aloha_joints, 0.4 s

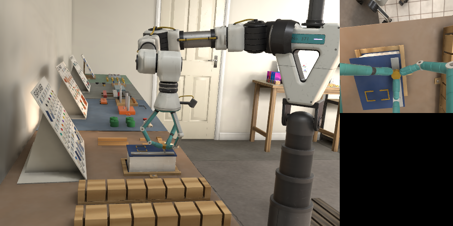R joints 80 66 -90 103 -97 80 -152, 469 -301 863, 0 1 -100, 99 17 0, 16, tips 0 -15 167, 12 7 167, -13 7 168. Torso joints 369. Base. Camera 1400 330 1222, -82 -54 -19, -56 82 6
[1.398, 1.148, -1.579, 1.799, -1.698, 1.401, -2.647, 0.09, 0.000, -0.015, 0.167, 0.012, 0.007, 0.167, -0.013, 0.007, 0.168, 0.369, 0.000, 0.000, 0.000]

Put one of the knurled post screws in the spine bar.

[1.381, 1.143, -1.585, 1.789, -1.709, 1.381, -2.650, 0.00, 0.000, -0.013, 0.166, 0.010, 0.006, 0.166, -0.010, 0.005, 0.166, 0.369, 0.000, 0.000, 0.000]
